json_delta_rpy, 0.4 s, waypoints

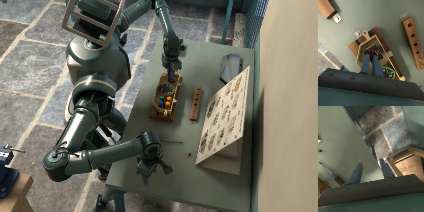R 268 -453 151, 0 0 -100, -47 -88 0, 49. L 353 177 87, 1 0 -100, 56 -83 0, 9. Base. Camera 283 -1110 1256, 1 68 -74, 100 2 3

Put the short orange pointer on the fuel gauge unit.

{"right": {"position": {"x": 0.6, "y": 0.1, "z": -0.2}, "rotation": {"roll": 0.0, "pitch": 0.1, "yaw": 0.0}}, "left": {"position": {"x": -0.1, "y": 0.1, "z": -10.5}, "rotation": {"roll": -0.1, "pitch": 0.2, "yaw": 0.0}, "grip": 0.00}}
